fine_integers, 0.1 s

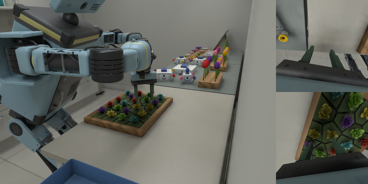R 451 -12 81, 1 0 -100, -93 -36 -1, 60. L 372 371 71, -1 0 -100, -42 -91 0, 53. Base. Camera 605 -857 432, -20 92 -35, 98 20 -4
45090,-1221,8136,-25895,17732,-103,6022,37226,37082,7092,30651,-6798,-82,5296,0,0,0

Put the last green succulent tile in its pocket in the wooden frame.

44993,-7678,8165,-25970,17774,-78,6022,37227,37085,7118,30659,-6801,-83,5296,4,9,0
